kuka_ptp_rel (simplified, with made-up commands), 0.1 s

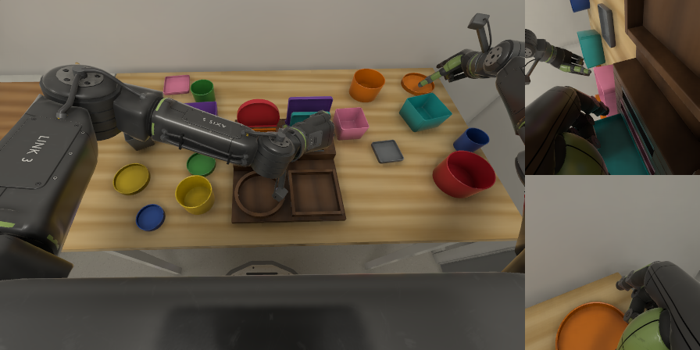R joints 64 48 -52 40 68 -40 43, 687 -527 51, 39 37 -84, 69 -72 1, 72, tips 15 -12 123, 16 106 124, 6 45 79, -11 40 75, -21 38 78. L joints 81 10 -108 109 4 -58 23, 472 -126 63, 86 1 -52, 0 100 1, 71, tips 15 12 123, 15 -105 124, 6 -44 74, -10 -40 66, -21 -39 59. Torso joints 408. Base. Head -1 61. Camera 89 -4 509, 49 0 -87, -1 -100 0

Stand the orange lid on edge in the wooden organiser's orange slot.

R: PTP_REL {A1 0.01, A2 -0.02, A3 0.01, A4 -0.04, A5 0.02, A6 0.01, A7 -0.05}
R: GRIP(72.0)
R: SET_middle({middle_x 0.1, middle_y -0.7, middle_z -1.1})
R: SET_ring({ring_x 1.7, ring_y -0.1, ring_z 3.0})
R: SET_little({little_x -0.1, little_y -0.6, little_z 3.0})
L: GRIP(70.4)
